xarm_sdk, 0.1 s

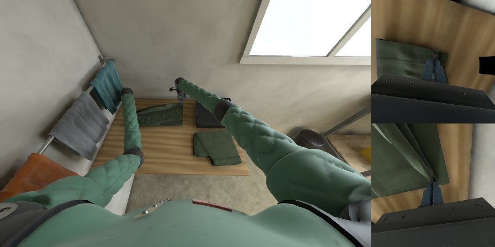R 989 44 823, 0 0 -100, 100 0 0, 4. L 876 477 817, 1 22 -98, 100 -1 1, 5. Base. Head 0 52. Camera 144 3 1605, 61 0 -79, 0 -100 0
right.set_servo_cartesian([988.5, 44.3, 822.8, 179.8, 0.1, 89.8])
right.set_gripper_position(30)
left.set_servo_cartesian([875.9, 477.0, 817.0, 179.7, -12.6, 89.6])
left.set_gripper_position(41)
base.move(0.0, 0.0, 0.0)
head.move(0.0, 51.6)

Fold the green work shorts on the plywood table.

right.set_servo_cartesian([986.0, 43.8, 826.3, 179.8, 0.2, 89.7])
right.set_gripper_position(2)
left.set_servo_cartesian([873.7, 477.3, 818.2, 179.8, -12.7, 89.5])
left.set_gripper_position(51)
base.move(0.1, -0.2, 0.0)
